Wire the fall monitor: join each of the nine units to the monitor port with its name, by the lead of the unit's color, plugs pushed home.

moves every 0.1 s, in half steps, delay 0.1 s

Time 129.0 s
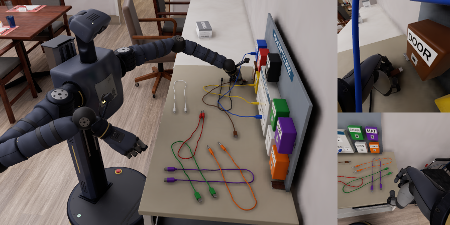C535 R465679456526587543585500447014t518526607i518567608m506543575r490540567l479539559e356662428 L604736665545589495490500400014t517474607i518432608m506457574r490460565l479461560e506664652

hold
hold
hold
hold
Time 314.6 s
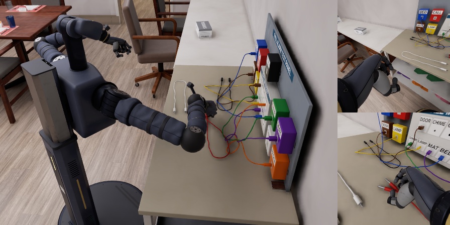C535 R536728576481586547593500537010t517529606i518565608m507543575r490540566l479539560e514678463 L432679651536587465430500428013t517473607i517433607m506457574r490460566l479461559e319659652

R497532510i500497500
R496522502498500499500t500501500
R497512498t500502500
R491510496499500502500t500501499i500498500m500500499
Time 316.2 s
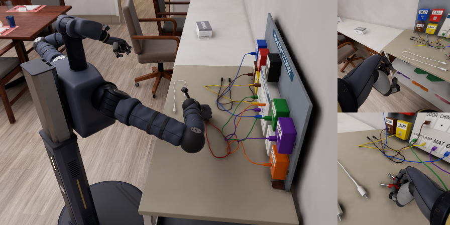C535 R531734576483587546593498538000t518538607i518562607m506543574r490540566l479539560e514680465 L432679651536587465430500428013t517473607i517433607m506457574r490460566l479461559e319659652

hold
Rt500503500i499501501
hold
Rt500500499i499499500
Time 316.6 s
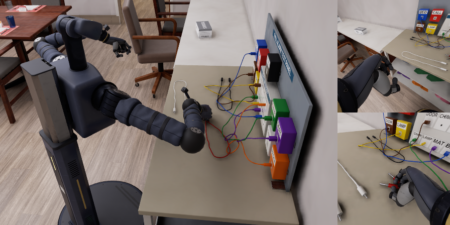C535 R531734576483587546593498538000t518539607i519563607m506543574r490540566l479539560e514680465 L432679651536587465430500428013t517473607i517433607m506457574r490460566l479461559e319659652

Rt500505496i500493498m501500498r500500498l500500498
Rt501509493i501489495m501500497r500500497l501500497
Rt502511493i502489495m500500497r500500497
R498514496t501508495i501492497m500500497r500500497l501501497
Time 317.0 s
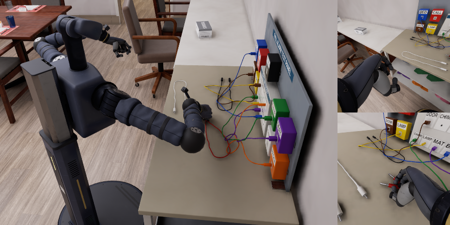C535 R531734576483587546593498538000t518542605i519558604m507543572r490540564l479539558e514680465 L432679651536587465430500428013t517473607i517433607m506457574r490460566l479461559e319659652

R500508497t500502500i499500502m500500497r500500497
Rt500502500i499499502m500500497r500500497l500500498
Rt500503499i500498501m500500497r500501497l500500498
Rt500504498i500497500m500500497
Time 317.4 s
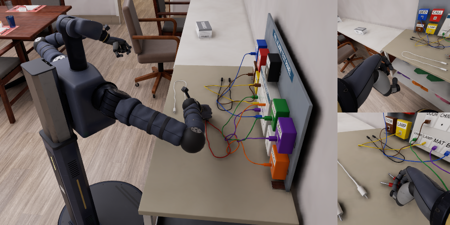C535 R531734576482587546593499538000t518544604i519556604m506544568r490540560l479540555e514680465 L432679651536587465430500428013t517473607i517433607m506457574r490460566l479461559e319659652

Rt501505498i501496500m500501498l500501498
Rt501506497m500501498r499501499
Ri501495499r499501499
Rt501507496i501494498m500500499r500501498
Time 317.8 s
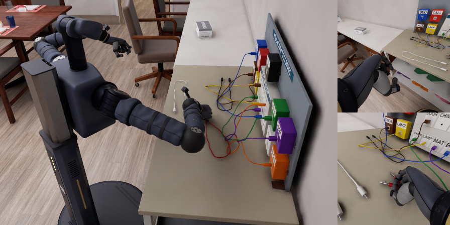C535 R531734576482587546593499538000t518545604i520555604m506545565r490542558l479541553e514680465 L432679651536587465430500428013t517473607i517433607m506457574r490460566l479461559e319659652

Ri500494499m500500499
R498510499498500503500t499499503i499501504m500500501r500500501l500500501
Rt497481512i497516511m500500506r500499504l501498503
Rt496467513i496525512m500498508r500497505l501498506
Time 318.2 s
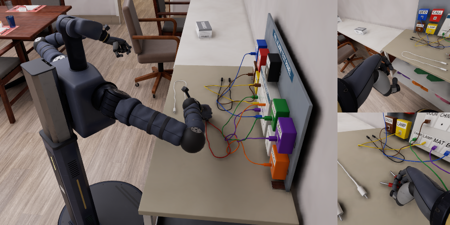C535 R531733576482587545593500537000t518543606i519555605m506544565r490542558l478541553e514680465 L432679651536587465430500428013t517473607i517433607m506457574r490460566l479461559e319659652

Rt497469509i495532512m500499508r500499506l500499503
Rt498480503i495533510l500500502
Ri496526505r500501503l500500502
Rt498494501r500500502
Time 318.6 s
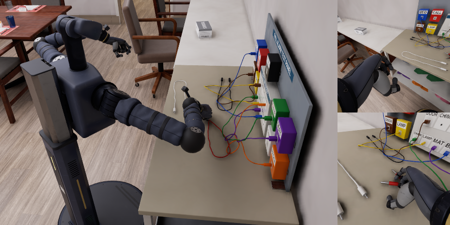C535 R531733576482587545593500538037t516512617i515585618m506543574r490540565l479539557e514680465 L432679650536587465430500428013t517473607i517433607m506457574r490460566l479461559e319659652

R501514498t497495500
R501504496t497495500i499505500
R504490491t498495500i499502501
R507476488t498496500i499499501
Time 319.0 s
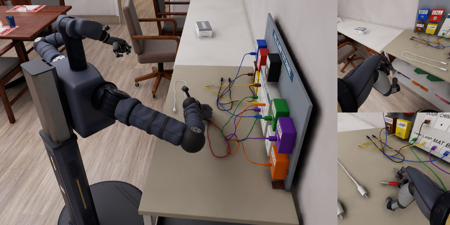C535 R531733576481587545593501538046t514508617i514595618m506543574r490540566l479539559e514679464 L432679651536587465430500428013t517473607i517433607m506457574r490460566l479461559e319659652

R504466488t501500500i500494500
R502474491t501502500i501492500
R502486497
R501496498i501496500
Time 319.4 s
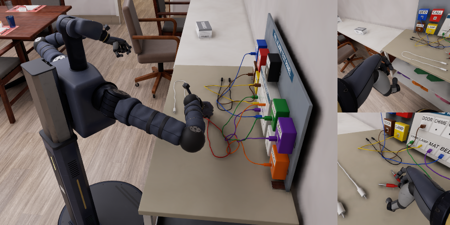C535 R532727573481587545593501537043t515507617i514588619m506543574r490540566l479539559e514677462 L432679651536587465430500428013t517473607i517433607m506457574r490460566l479461559e319659652

hold
hold
R500500500t500503497i500496494
Rt501512489i501488489
R500500500t502512490i502489491
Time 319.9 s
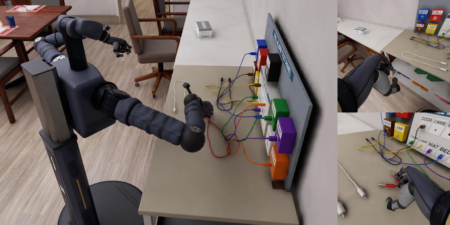C535 R532727573481587545593501537040t515509616i515584617m506543574r490540566l479539559e514676462 L432679651536587465430500428013t517473607i517433607m506457574r490460566l479461559e319659652

Rt502509493i502490495
Rt501505498i501494499
Rt500502500i500495500
Rt500501500i500497500
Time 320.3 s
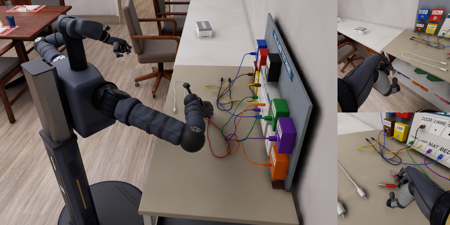C535 R532727573481587545593501537020t517522606i517570608m506543574r490540566l479539559e514676462 L432679651536587465430500428013t517473607i517433607m506457574r490460566l479461559e319659652

Rt500501500
Rt501504500
Rt500502499i500497499m500500499r500500499
Rt500502500i500500499m500501500r499500500
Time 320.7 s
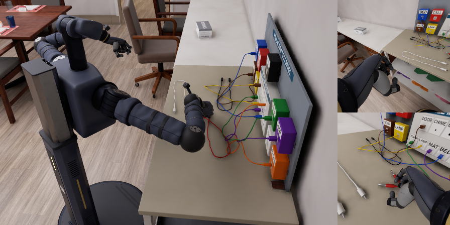C535 R532727573481587545593501537016t517525607i517568608m506543574r490540566l479539559e514676462 L432679651536587465430500428013t517473607i517433607m506457574r490460566l479461559e319659652

Rt500503499i500497499m500500499r500500499
Rt500501500i500501500m500500501r500500501
Ri500501501
hold
R502502501500496500500t500503500i500496500
R508512513503482500500t500505500
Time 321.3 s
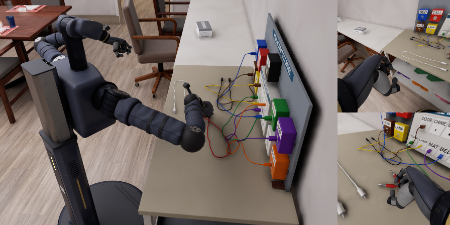C535 R532727573481587545593501538014t517527606i517567608m506543575r490540567l479539559e514676462 L432679651536587465430500428013t517473607i517433607m506457574r490460566l479461559e319659652

R513522522503468500500i501495500
R513528520503468500500i500497500
R510530513503478500500
R504524505t501502500
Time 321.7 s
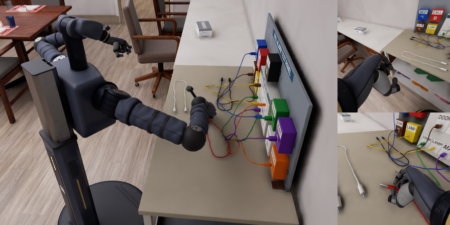C535 R534732577472587541583500556006t517531606i518562608m506543575r490540567l479539559e515677464 L432679651536587465430500428013t517473607i517433607m506457574r490460566l479461559e319659652

R498514499t501499499i501498499m500500499r500500499
R492506494500500500500t501503498i501494498m500500497r500500497l500500499
R486504489t500500499i500499500m500500499r500500499l501500500
R482504487t500505498i500496498m500500498r500500499l500500499
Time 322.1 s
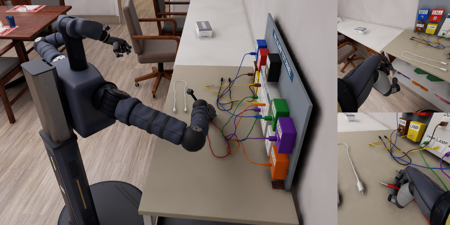C535 R534734577471587541582500558002t518533605i519558606m506543573r490540565l478539559e515678464 L432679651536587465430500428013t517473607i517433607m506457574r490460566l479461559e319659652

R484502485t499500501i499503501m500500502r500500501l500500501
R482504487t500500502r500500501l500500501
R483508490t500499502
R489506494
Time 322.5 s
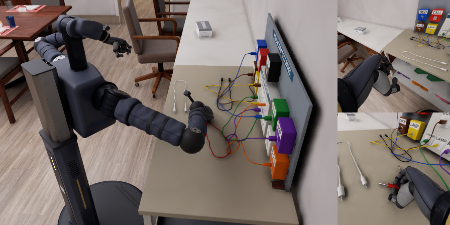C535 R530735574471587541582500557003t518534606i518561607m506543574r490540566l478539559e513677462 L432679651536587465430500428013t517473607i517433607m506457574r490460566l479461559e319659652

R495506496t500504500i501496500
Rt500505500
Rt500502500i500501500
Rt500504497i500496498m500500499r500500499l500500499
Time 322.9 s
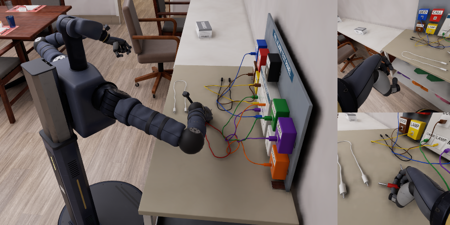C535 R529736573472587541582499558001t518535607i519559608m506543575r490540566l479539560e513677461 L432679651536587465430500428013t517473607i517433607m506457574r490460566l479461559e319659652

Rt501509494i501491495m500500497r500500497l501500497
Rt501512493i502488494
R500504500m500500497r500500497l501501497
R500502500i502489494m500500497r500500497l501501497
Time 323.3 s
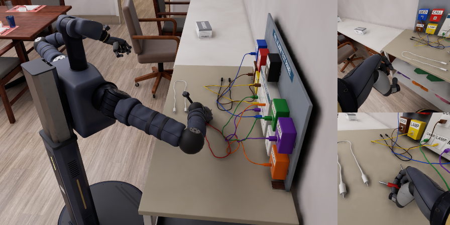C535 R529736573472587541582499558000t518537606i518559607m507543572r490540564l479539557e513677461 L432679651536587465430500428013t517473607i517433607m506457574r490460566l479461559e319659652

R500498500m500500497
Rm500500497r500500497l500500498
Rm500500497l500500498
Rm500500497r500501497l500500498
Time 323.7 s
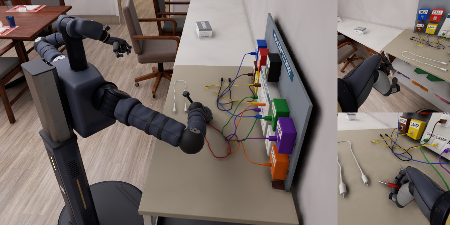C535 R529736573471587541582500557000t518537606i518559607m507543568r490540560l479540554e513677461 L432679651536587465430500428013t517473607i517433607m506457574r490460566l479461559e319659652

hold
Rt501509495i502490495m500500497r500501497l500501498
Rt500506497i501494497
Rt500504498i501495498m500501498r500501498
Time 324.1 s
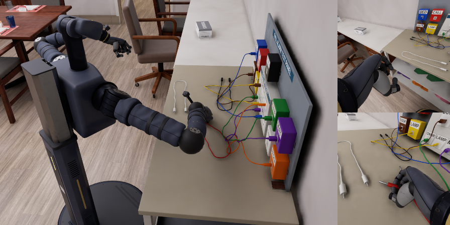C535 R529736573471587541582500557000t518537606i518559607m507543564r490541557l479541552e513677461 L432679651536587465430500428013t517473607i517433607m506457574r490460566l479461559e319659652

R500494500l500501499
R498486499m500501499r500501499
R498474499502498501500t501505497
R500464500
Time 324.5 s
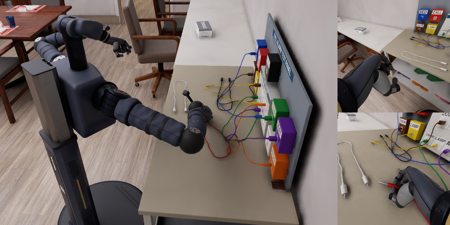C535 R529734573471586541582500558001t518536606i518559608m507545563r490542556l478542550e513677460 L432679651536587465430500428013t517473607i517433607m506457574r490460566l479461559e319659652

R500454500t501506497i501494497
R500446500t500506497
R500444500
R500444500t500507497
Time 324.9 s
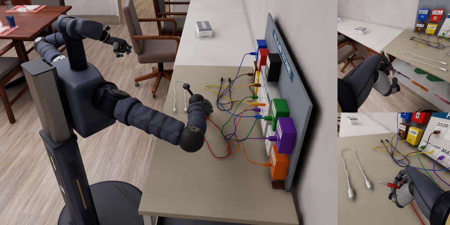C535 R529723573470586541581500558000t518536606i518559607m507545563r490543556l478542550e513674459 L432679651536587465430500428013t517473607i517433607m506457574r490460566l479461559e319659652

R500458500i501493497
Rt501507496
hold
Rt501508496
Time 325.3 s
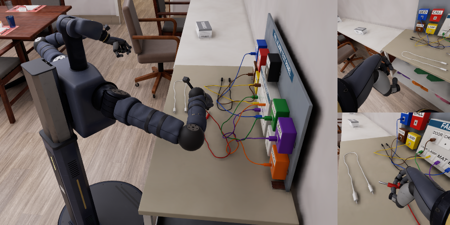C535 R529716573470586541581500558000t518536606i518559608m507545563r490543556l478542550e513672458 L432679651536587465430500428013t517473607i517433607m506457574r490460566l479461559e319659652

Ri502492496
hold
R500496500500504500500t501509495
R504480498498520503500
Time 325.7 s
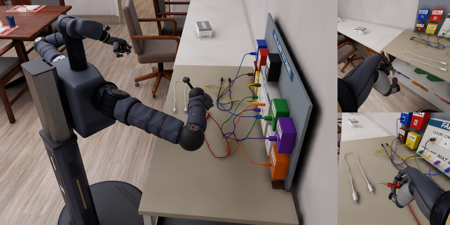C535 R529716573470586542582500558000t518536606i519559608m507545563r490543556l478542550e513672458 L432679651536587465430500428013t517473607i517433607m506457574r490460566l479461559e319659652

R508462496492536507500
R511450496492546511500e513488520
R514446495492550514500i501491495e517484528
R516446495494552515500t501511494i501490494
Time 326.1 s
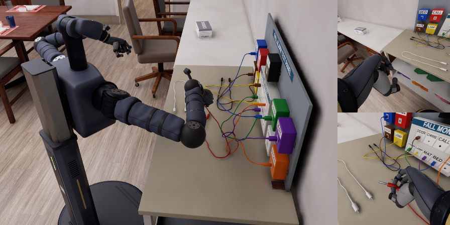C535 R531708572477586545594508533000t518536606i519559608m507545563r490543556l478542550e514670461 L432679651536587465430500428013t517473607i517433607m506457574r490460566l479461559e319659652

R522448494494554515500i501489494
R529454492496554515500t501512493
R536460492498554516500
R542466491500554517500t501510494i502490495
